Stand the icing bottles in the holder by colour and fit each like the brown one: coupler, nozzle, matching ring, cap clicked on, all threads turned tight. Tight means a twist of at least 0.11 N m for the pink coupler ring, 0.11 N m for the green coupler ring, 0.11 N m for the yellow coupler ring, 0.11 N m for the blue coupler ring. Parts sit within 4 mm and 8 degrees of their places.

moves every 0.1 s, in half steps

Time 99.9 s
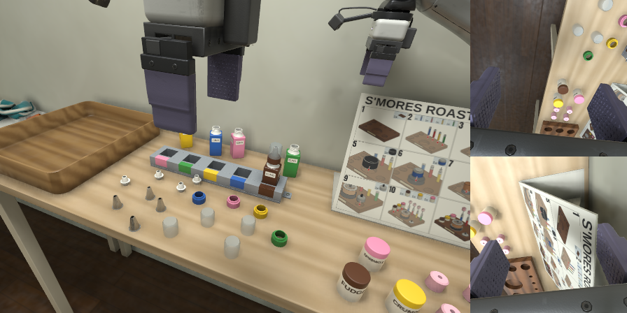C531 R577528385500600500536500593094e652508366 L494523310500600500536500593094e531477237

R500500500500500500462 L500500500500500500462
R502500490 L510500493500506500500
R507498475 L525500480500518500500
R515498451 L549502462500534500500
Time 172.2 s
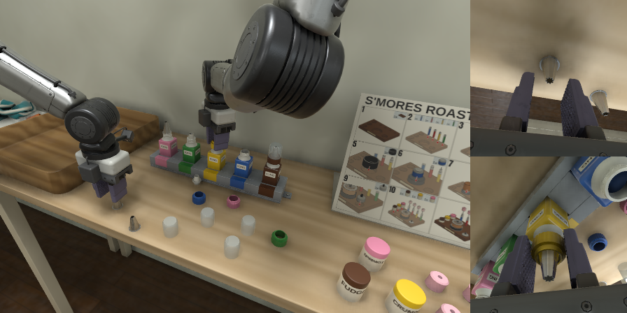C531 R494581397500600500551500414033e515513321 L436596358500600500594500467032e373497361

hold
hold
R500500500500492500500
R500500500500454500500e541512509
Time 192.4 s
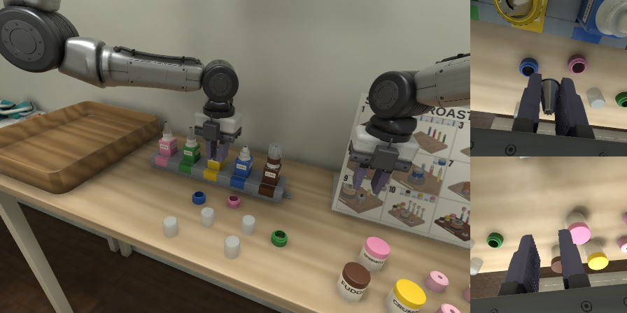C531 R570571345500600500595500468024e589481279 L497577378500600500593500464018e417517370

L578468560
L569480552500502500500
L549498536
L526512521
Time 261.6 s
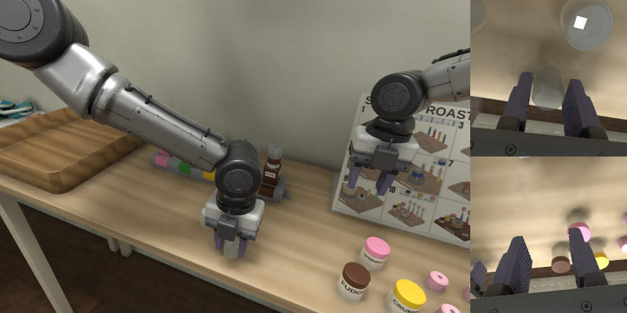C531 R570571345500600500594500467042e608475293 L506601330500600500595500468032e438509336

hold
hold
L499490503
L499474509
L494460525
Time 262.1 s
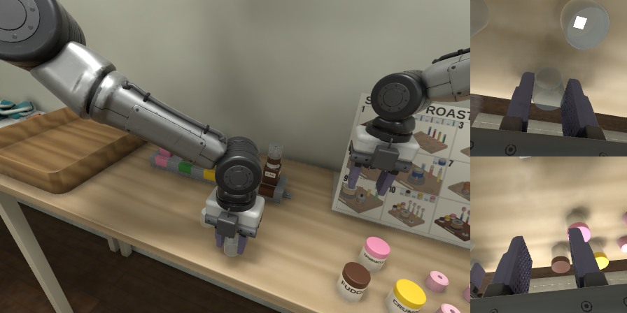C531 R570571345500600500594500467042e608475293 L506599331500600500595500468031e436509335

L491452552500502500500
L486448575
L484448588
L483448591e464512531
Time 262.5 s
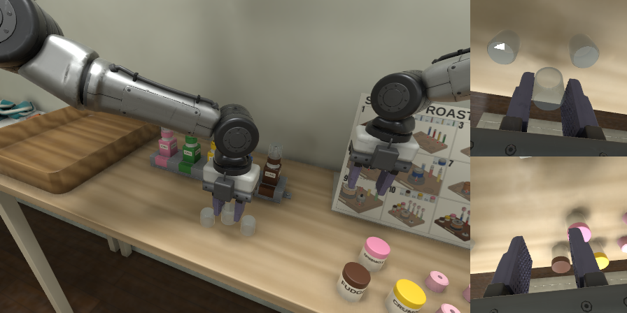C531 R570571345500600500594500467042e608475293 L503588344500600499594500467031e428510337

L484450594502502499500
L484452594
L482454593501502502500
L482452595501502502500
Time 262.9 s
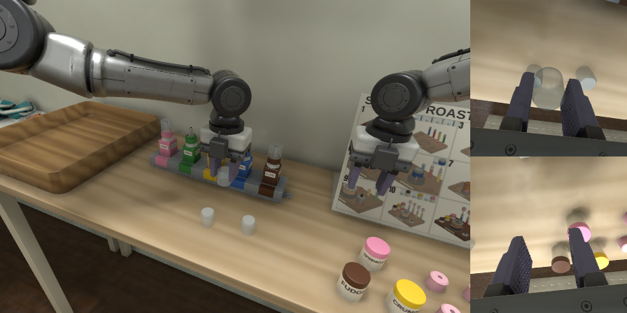C531 R570571345500600500594500467042e607475293 L500578363500600500594500466031e422513344

L484452594
L483454593500502500500
L483454593e491512552
L483458591e492512556
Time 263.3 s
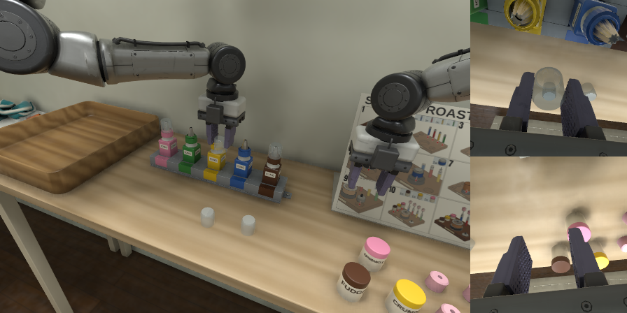C531 R570571345500600500594500467042e607475293 L496568382500600500594500465031e420515353

L483468586
L487484566500502500500
L494502542
L496512518
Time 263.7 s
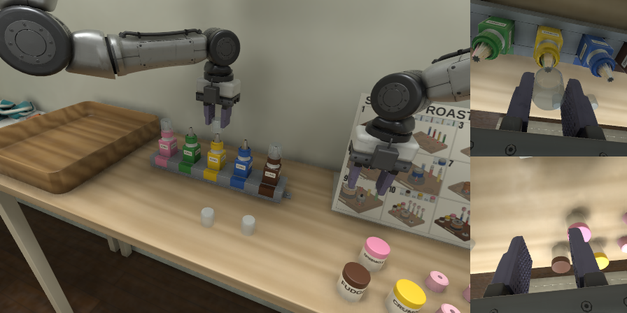C531 R570571345500600500594500467042e607475293 L493564396500600500593500464031e419516361

L499510504
hold
hold
hold
L500508500
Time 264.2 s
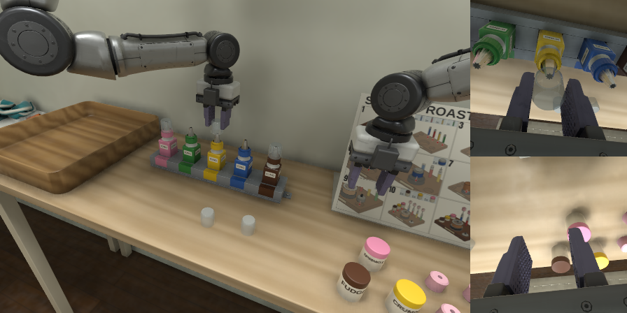C531 R570571345500600500594500467042e607475293 L493566397500600500593500464031e419517362

L501518502
L501528502
L502532499
L500526500
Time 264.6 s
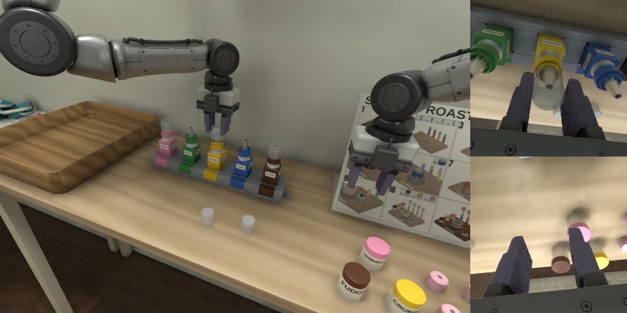C531 R570571345500600500594500467042e607475293 L494571397500600500593500464031e420517362

L500516500
L500508500
L500504500500500500509
hold
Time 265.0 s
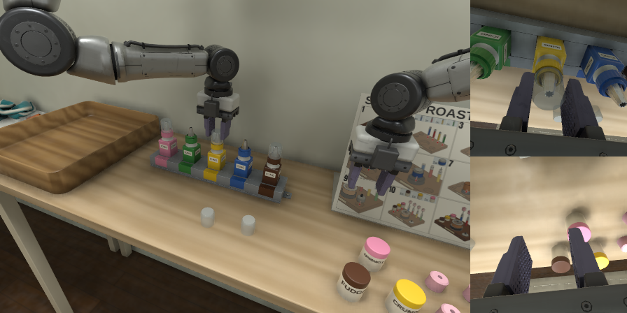C531 R570571345500600500594500467042e607475293 L494573397500600500593500464031e420517362

hold
hold
hold
hold
L500498500
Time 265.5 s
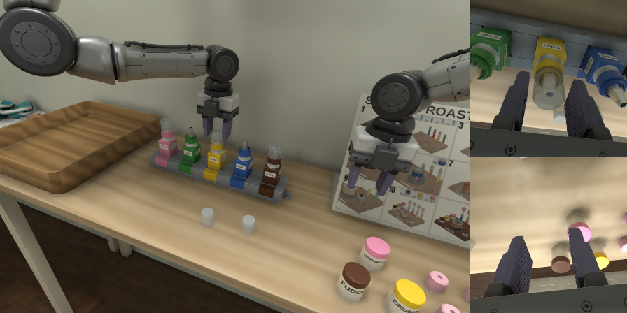C531 R570571345500600500594500467042e607475293 L494573397500600500593500464040e420517362

L500484500
L500472500
L494472502
L485482505
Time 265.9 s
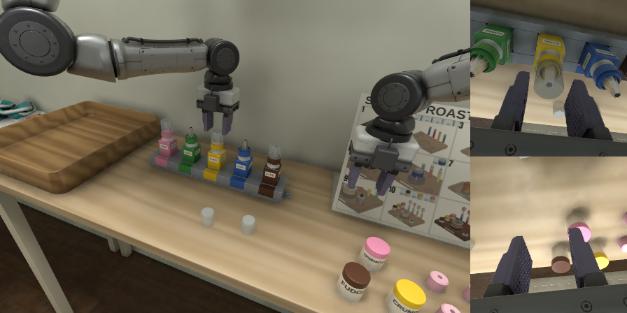C531 R570571345500600500594500467042e607475293 L493569397500600500593500464040e420517362

L474494509
L470502510
L477508508
L489512504
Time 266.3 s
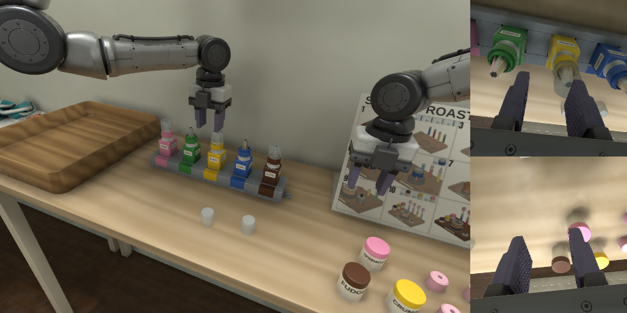C531 R570571345500600500594500467042e607475293 L488568399500600500593500464040e415516362

L498516501
L500520500
L500522500
L498524501
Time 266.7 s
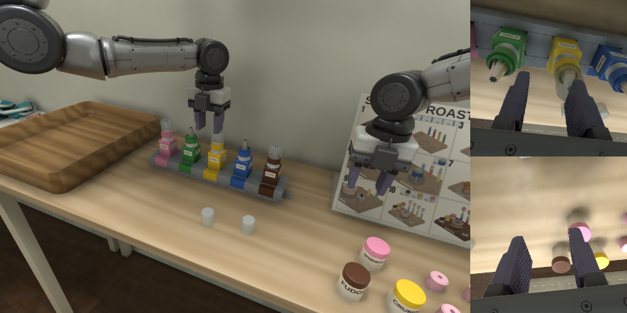C531 R570571345500600500594500467042e607475293 L488570399501600500593499464040e415516362

L497524499
hold
hold
L497506499
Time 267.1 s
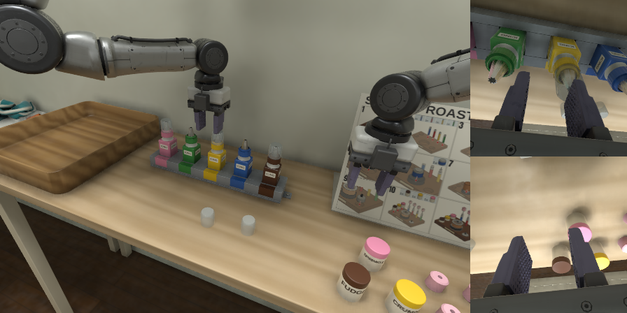C531 R569572345500600500594500467042e607475293 L488570399502600499593498463040e415516362

L497488497
L500476487
L502474474501500502504
L504494444501498502500
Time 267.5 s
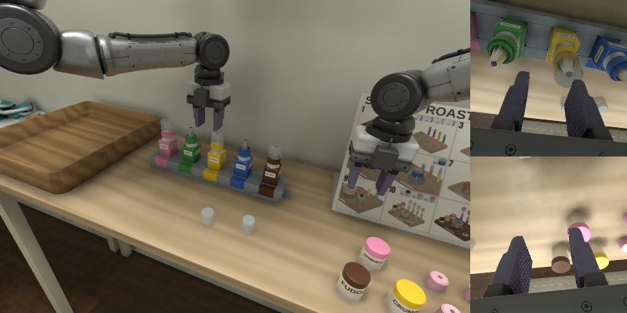C531 R570571345500600500594500467042e608475293 L488566395500600500593500464041e415516360

L507516415e492490454
L508534396
L508542394500498500500
L508544394
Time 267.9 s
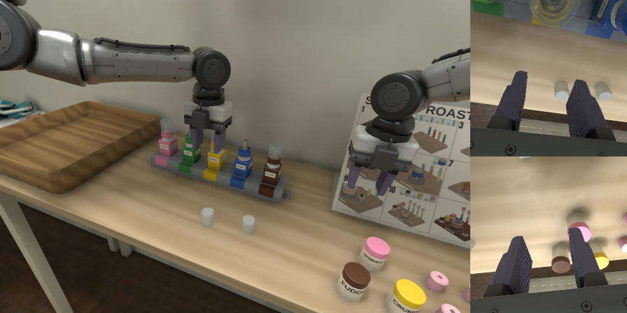C531 R570571345500600500594500467042e608475293 L490573375500600500594500465044e414513350

L507546392500498500500
L506552396500498500500
L507558404
L505566422500498500500
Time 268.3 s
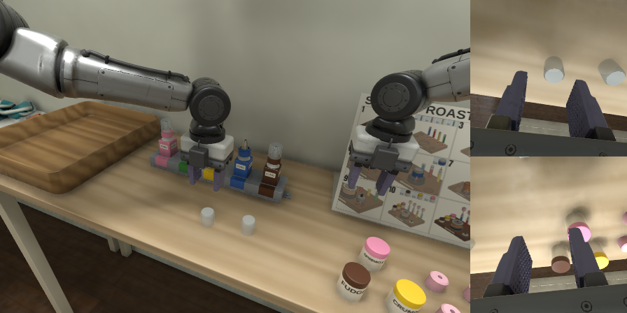C531 R570571345500600500594500467042e608475293 L491584354499600500594500466044e415510339

L503570442e521500493
L502558468500498500500
L501542489
L499522498
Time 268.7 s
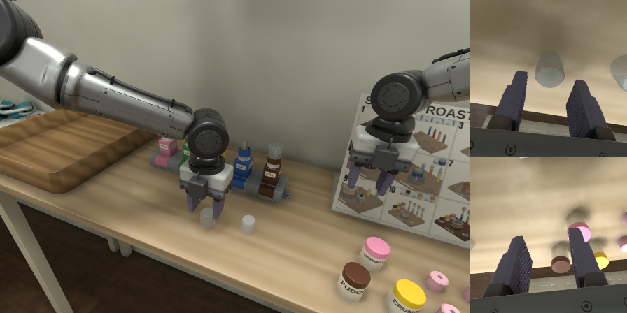C531 R570571345500600500594500467042e608475293 L491595348499600500595501467044e420510339

hold
hold
hold
L503504508
L505508513
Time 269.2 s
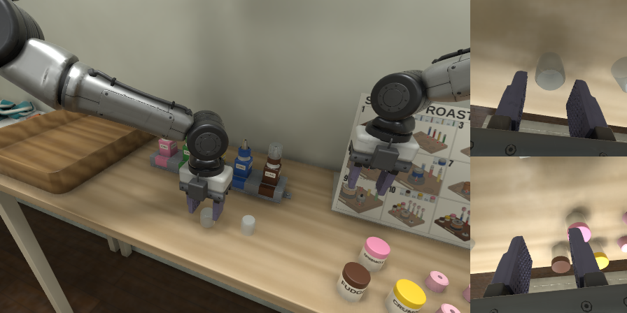C531 R570571345500600500594500467042e608475293 L491596349499600500594501467044e420511339

L505516513
L502522506
L500522500
L499516498
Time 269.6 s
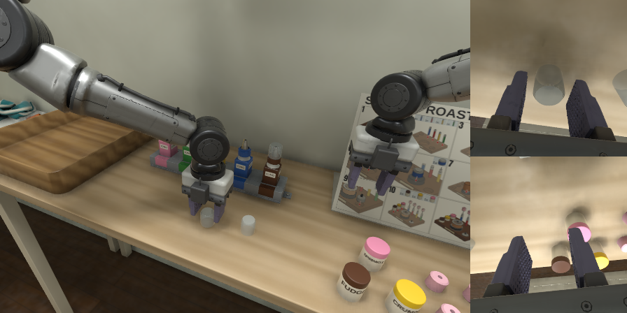C531 R570571345500600500594500467042e608475293 L492600350499600500595501467044e422512341

L500508500
L500504500
hold
hold
L500500500499500498485
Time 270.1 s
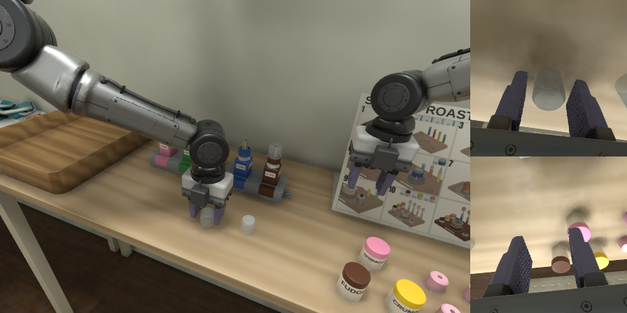C531 R570571345500600500594500467042e608475293 L492601350499600500595501467044e423512341

hold
L500500500500500500500
hold
hold
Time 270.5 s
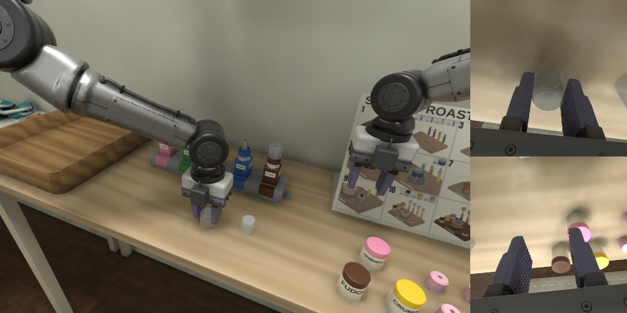C531 R570571345500600500594500467042e608475293 L492601350500600500595500467031e423512341

hold
R496500501500500500503 L500498500
R481506500 L498482505
R460514499 L492464513
R432524498 L481448532
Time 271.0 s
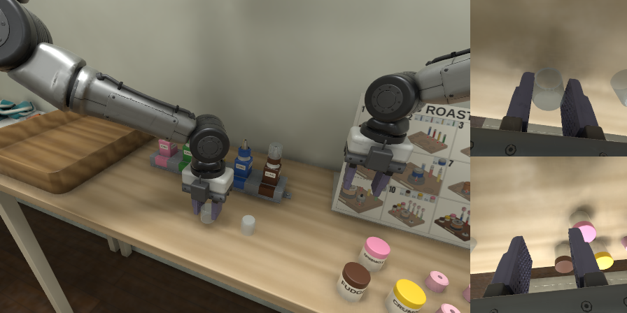C531 R566573345500600500594500467042e605478292 L492597352500600500595500467031e421511341

R415530498500500500503 L472438552
R402534498 L467434571500502500500e447500525
R396536498 L462434579e448500533
R393536497 L461434581e451500536
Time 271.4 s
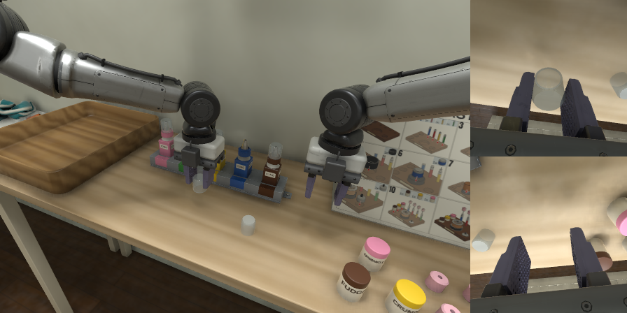C531 R547579345500600500594500467045e590490290 L485584364500600500594500466031e410511344

R393536497 L461436581500502500500
R395536496 L463438583
R398538497 L464438585
R408542498e422540514 L468444590500502500500
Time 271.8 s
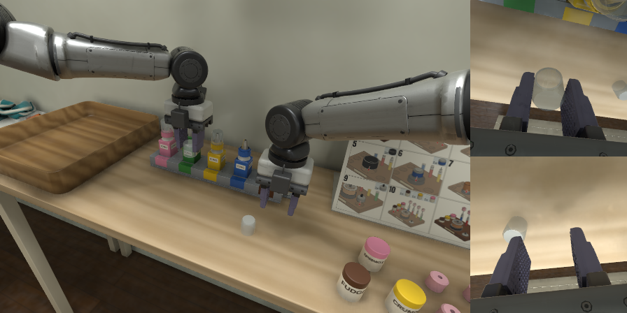C531 R526587344500600500594500467045e572500290 L477571380500600500594500466031e402511352

R421542498e434532517 L473452592
R449538501e455522516 L485470592501502502500
R476530498 L495488584
R495518498 L505504562
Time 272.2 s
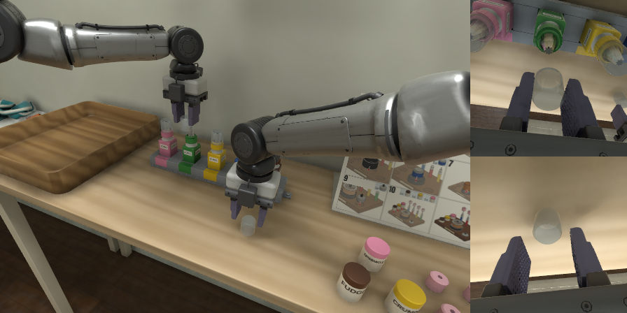C531 R514595344500600500594500467045e562505293 L474564399500600500593500464031e401512363

L507510540
L506508517
hold
hold
